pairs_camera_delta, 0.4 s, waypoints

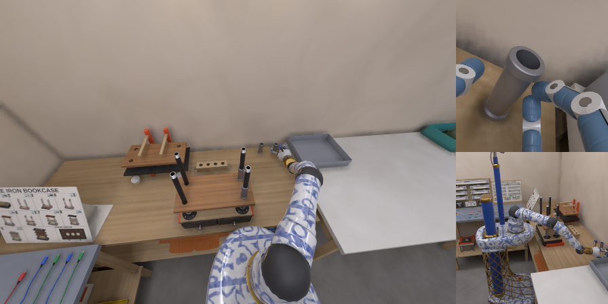R 376 -30 1127, -7 -49 87, 100 -5 6, 33, tips 0 -56 147, 7 4 147, -8 4 147. Base. Head -6 46. Camera 1608, 0 -70 -72

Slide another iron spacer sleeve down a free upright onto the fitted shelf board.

position x=-3 y=-2 z=+5 rotation rx=-0.1 ry=+0.0 rz=+0.0 grip=-1 thumb thumb_x=+0 thumb_y=-1 thumb_z=+0 index index_x=+0 index_y=-1 index_z=+0 middle middle_x=+0 middle_y=+0 middle_z=+0 | base forward=+0 left=+0 turn_left=+0.0
